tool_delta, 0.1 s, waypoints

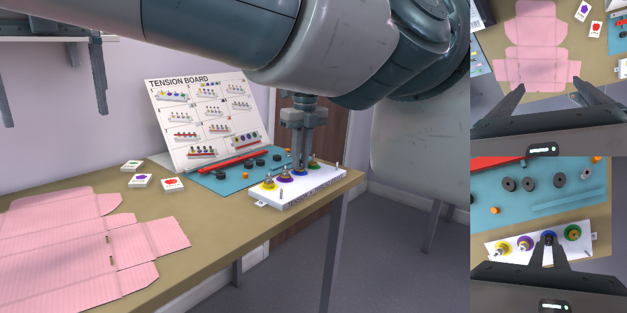R 191 336 838, 0 100 0, 93 0 36, 19. L -293 109 501, 0 100 0, 80 0 60, 128. Base. Camera 380, 0 35 94, 100 0 0

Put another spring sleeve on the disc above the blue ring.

R500500500500499501499 L500501500500500500500 B500500500
